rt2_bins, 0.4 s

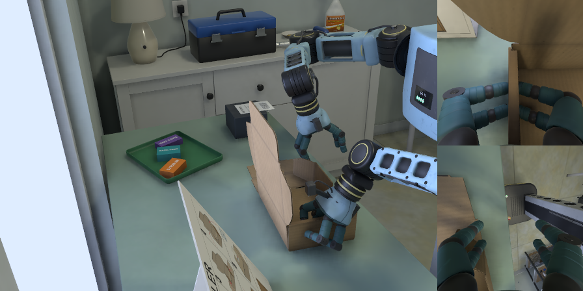R 308 -166 58, -32 11 -94, -94 7 32, 82, tips 18 -50 131, 19 48 131, -19 48 131, -19 -50 131. L 484 107 16, 57 -5 -82, -8 -100 0, 4, tips 19 12 106, 19 -7 105, -19 -7 105, -19 13 105. Base. Camera 841 806 661, -22 -86 -46, -96 27 -6

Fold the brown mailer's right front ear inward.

0 143 163 125 126 119 149 63 128 128 128 128 128 128 128 128 128 128 128 128 128 128 128 128 128 128 255 128 128 128 128 128 128 128 128 128 128 128 128 128 128 128
